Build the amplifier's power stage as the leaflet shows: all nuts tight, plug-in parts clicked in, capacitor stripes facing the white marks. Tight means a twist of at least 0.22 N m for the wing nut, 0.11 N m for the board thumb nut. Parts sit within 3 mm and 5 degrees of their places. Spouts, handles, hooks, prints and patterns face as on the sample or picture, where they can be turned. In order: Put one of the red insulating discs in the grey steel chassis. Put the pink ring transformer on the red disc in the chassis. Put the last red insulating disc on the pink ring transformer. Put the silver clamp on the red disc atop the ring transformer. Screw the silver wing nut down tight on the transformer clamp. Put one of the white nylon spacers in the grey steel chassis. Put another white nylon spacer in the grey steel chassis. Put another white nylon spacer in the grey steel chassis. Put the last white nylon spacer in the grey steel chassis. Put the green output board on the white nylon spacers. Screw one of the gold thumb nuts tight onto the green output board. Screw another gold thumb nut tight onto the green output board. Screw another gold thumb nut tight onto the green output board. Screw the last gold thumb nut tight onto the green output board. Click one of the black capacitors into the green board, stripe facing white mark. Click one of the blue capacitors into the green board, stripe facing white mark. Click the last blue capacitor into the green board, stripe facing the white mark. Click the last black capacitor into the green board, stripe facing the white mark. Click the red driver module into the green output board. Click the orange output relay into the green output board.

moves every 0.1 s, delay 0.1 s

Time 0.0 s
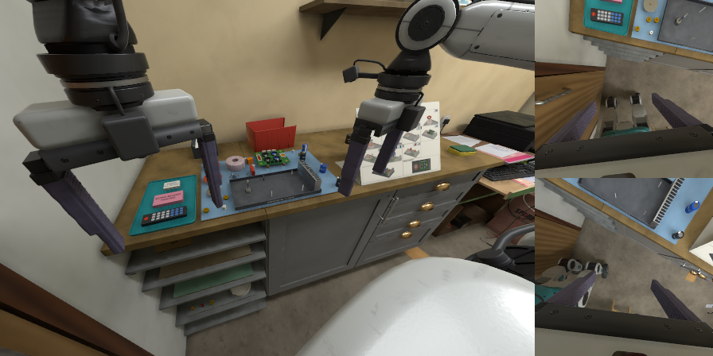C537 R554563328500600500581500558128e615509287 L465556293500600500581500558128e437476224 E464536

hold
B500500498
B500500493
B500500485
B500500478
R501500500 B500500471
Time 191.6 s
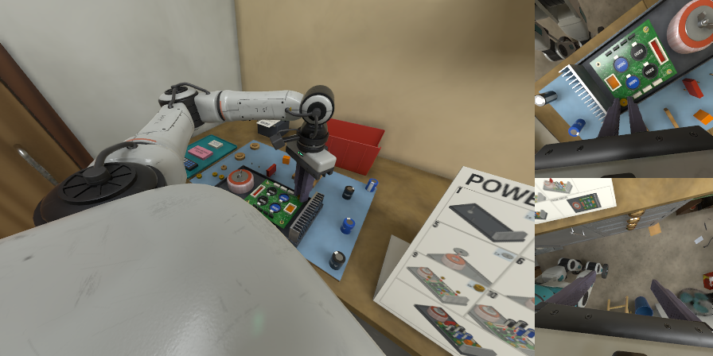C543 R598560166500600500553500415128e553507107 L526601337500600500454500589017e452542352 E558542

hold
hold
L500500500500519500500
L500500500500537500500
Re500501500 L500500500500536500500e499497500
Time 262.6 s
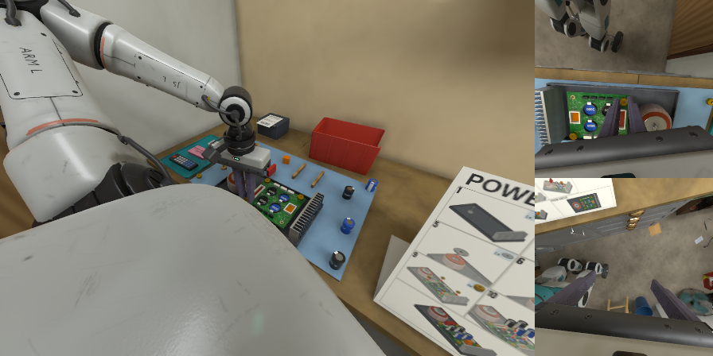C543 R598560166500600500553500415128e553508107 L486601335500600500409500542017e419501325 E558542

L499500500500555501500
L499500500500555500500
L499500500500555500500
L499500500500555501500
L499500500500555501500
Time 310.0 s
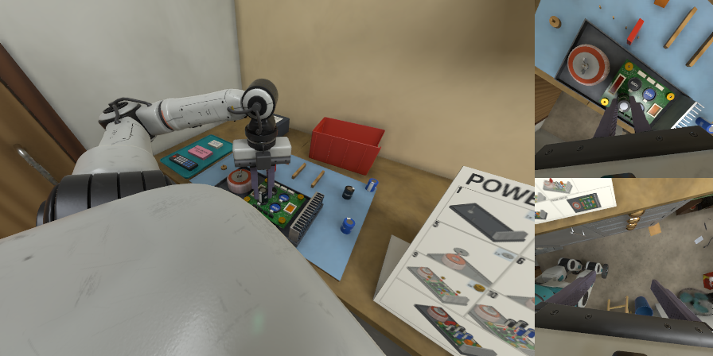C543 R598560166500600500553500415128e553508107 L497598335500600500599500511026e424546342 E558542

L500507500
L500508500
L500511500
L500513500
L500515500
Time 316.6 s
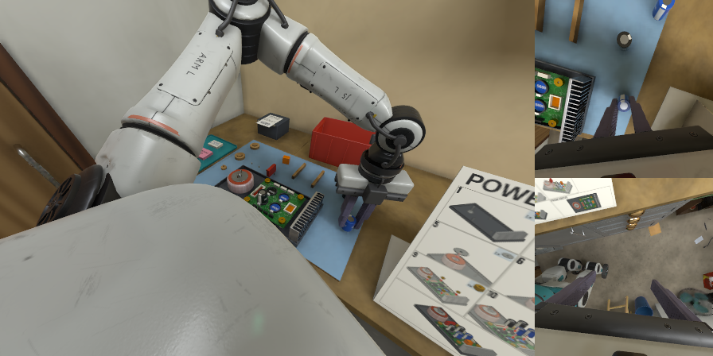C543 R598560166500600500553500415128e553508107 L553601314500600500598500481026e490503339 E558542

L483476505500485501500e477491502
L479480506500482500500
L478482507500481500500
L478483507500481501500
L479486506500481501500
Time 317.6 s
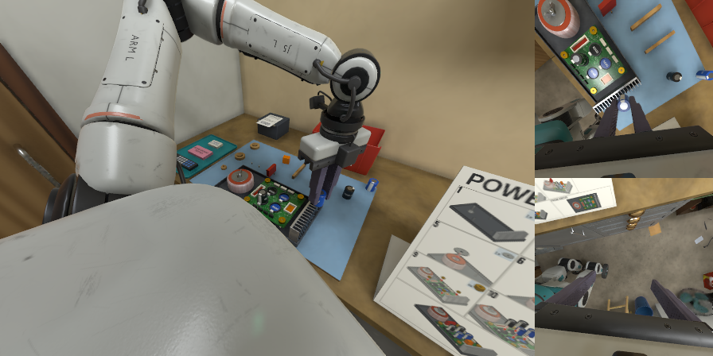C543 R598560166500600500553500415128e554508107 L531585321500600500588500547026e463496340 E558542

L479501506500481500500
L478501507500481500500e475510503
L478502507500481501500
L479503506500481501500
L479504506501482500500
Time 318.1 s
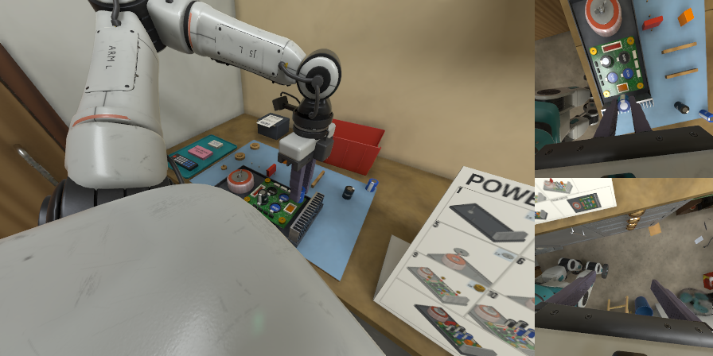C543 R598560166500600500553500415128e554508107 L519585324500600499565500576026e449500341 E558542

L478505507501482500500
L478506507500481501500
L479506506500482501500
L485510504500487501500
L491512503500488500500
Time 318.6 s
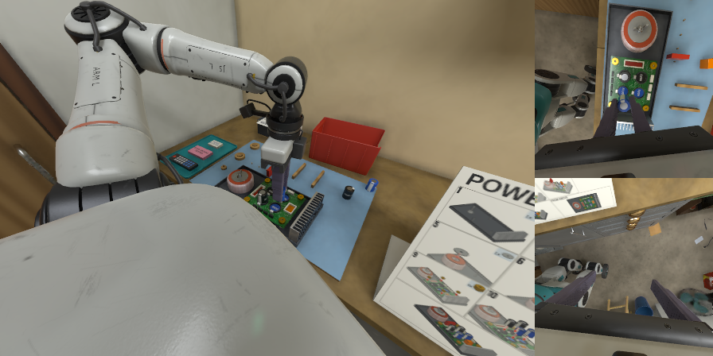C543 R598560166500600500553500415128e554508107 L508589328500600500536500593026e436510341 E558542

L496508502500475500500
L499503500500458500500e500496498
L500500500500451501500
L500500500500450500500
L500499500501449500500e501492497
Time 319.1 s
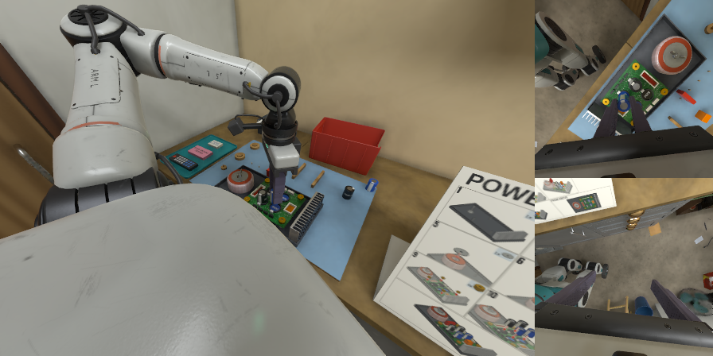C543 R598560166500600500553500415128e553508107 L506592329499600500471500596026e434511341 E558542

L500500500500452500500
L500500500500471500500
L501500500500490500500
hold
hold
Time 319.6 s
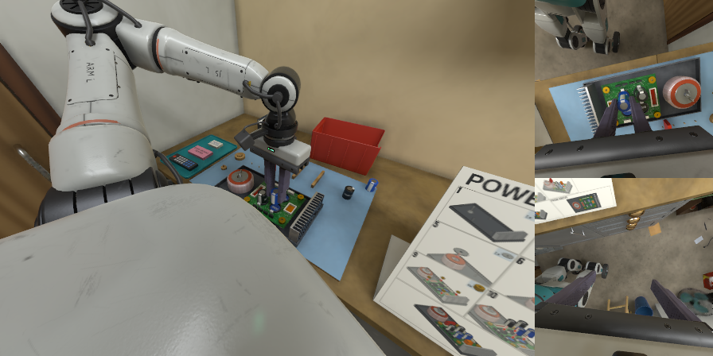C543 R598560166500600500553500415128e554508107 L506592328500600500425500566026e434507340 E558542

L499504500500500500500
L499508500
L500512500500499500500
L500514500
L500512500
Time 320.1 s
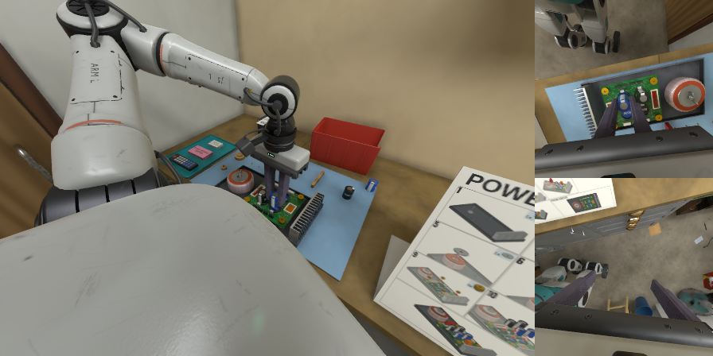C543 R598560166500600500553500415128e554508107 L506595328500600500424500565026e435508340 E558542

L500509500
L500507500
L500507500
L500507500
L500510500
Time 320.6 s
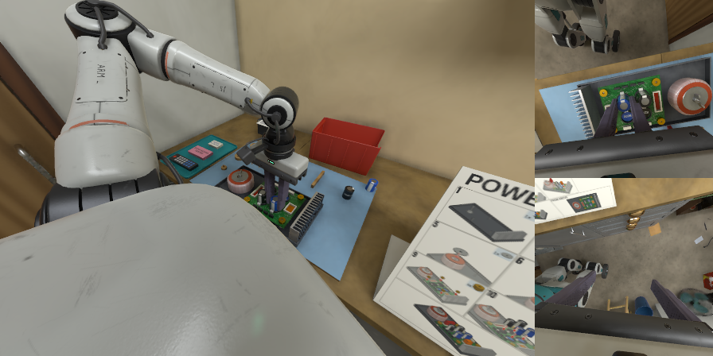C543 R598560166500600500553500415128e554508107 L506600329500600500424500565026e436509342 E558542

L500513500
L500515500
L499516500
hold
hold
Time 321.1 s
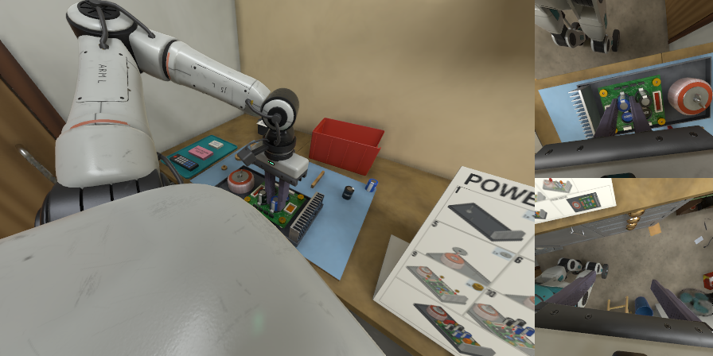C542 R598561166500600500553500415128e554508108 L507600329500600501424500565026e437509342 E558542

L499511500
L499507500
L500503500
L500499500
L500498500
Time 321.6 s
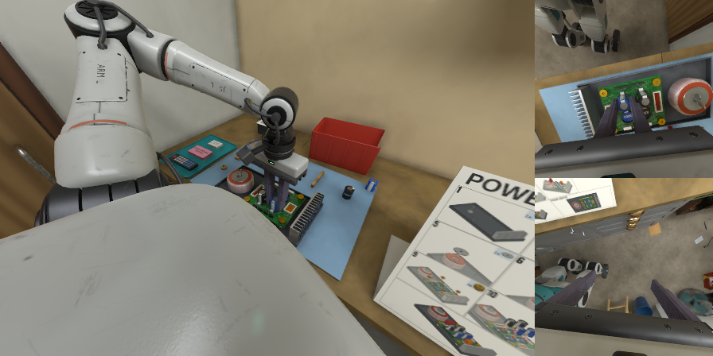C543 R598560166500600500553500415128e554508107 L506600329500600500424500565026e436509341 E558542

hold
hold
L500498500499500500510
L500498500499500500509
hold
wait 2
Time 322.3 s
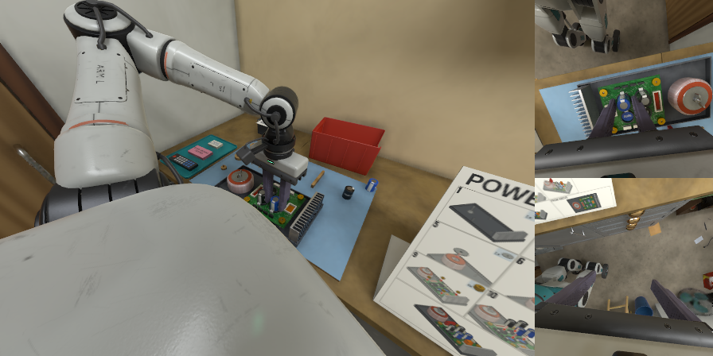C543 R598560166500600500553500415128e553508107 L506599329500600500424500565036e436509341 E558542

hold
hold
hold
L499495500
L500487500
L501476500
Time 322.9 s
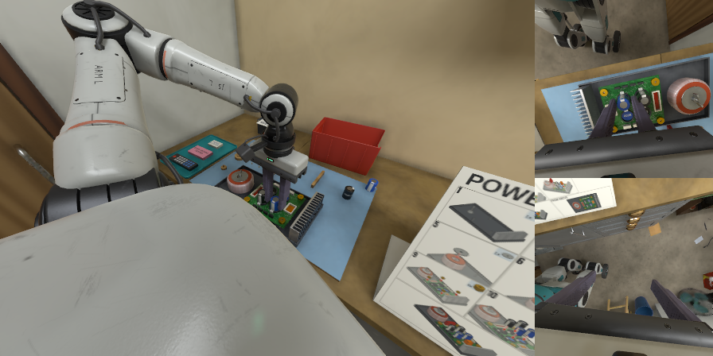C543 R598560166500600500553500415128e553508107 L506598328500600499424500565035e435509341 E558542

L502468500
L506465503
L510466505
L509474504
L506484502
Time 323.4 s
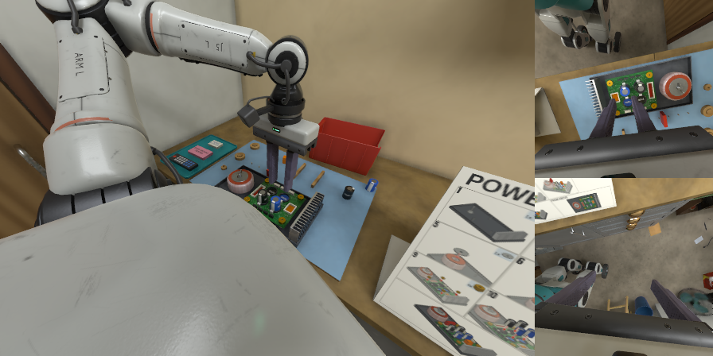C543 R598560166500600500553500415128e554508107 L509582330500600500424501565035e435503337 E558542

L503493501
L501499501
hold
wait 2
L500500501
L499499503500499499500
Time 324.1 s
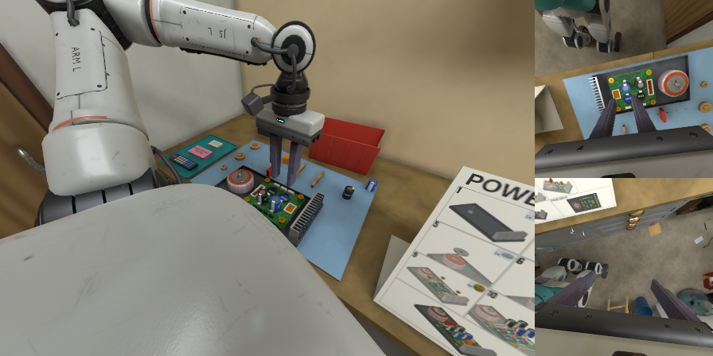C543 R598560166500600500553500415128e554508107 L511577330500600499424500565035e436500336 E558542

L498499505500498499500
L497498508500497498500
L497498511499496497500e489508499
L496498512499495497500
L495499513499495497500
